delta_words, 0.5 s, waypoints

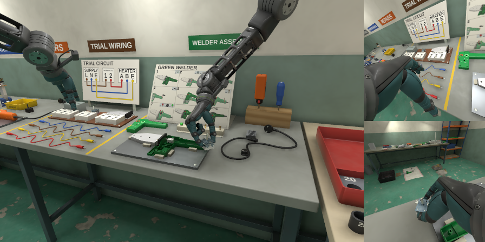R 66 320 634, 29 82 -49, -86 0 -51, 19, tips 15 23 124, 16 69 125, 7 44 63, -10 42 56. L -392 204 750, 14 99 7, 37 1 -93, 96, tips 15 12 123, 21 -106 124, 4 -106 125, -13 -107 122. Base. Camera 399, -2 36 93, 100 4 0

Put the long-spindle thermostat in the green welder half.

R left 23 up 9 away 12 cw 22 close 15t503516497i502485496m500501500r500501499 L right 0 B500500500
